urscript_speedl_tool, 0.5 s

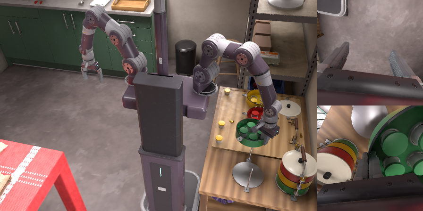R 466 1163 1004, 1 100 -1, -62 1 78, 6. L -469 1129 1538, 0 100 0, -96 0 27, 94. Base. Camera 1396, -3 67 75, 100 5 0

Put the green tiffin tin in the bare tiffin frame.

speedl(in_tool([0.109, -0.036, -0.001, 0.00, 0.01, -0.88]), a=5) # right
rq_move(255) # right
speedl(in_tool([0.000, 0.000, 0.000, 0.00, 0.00, 0.00]), a=5) # left
rq_move(0) # left
set_base([0.000, 0.000, 0.000])
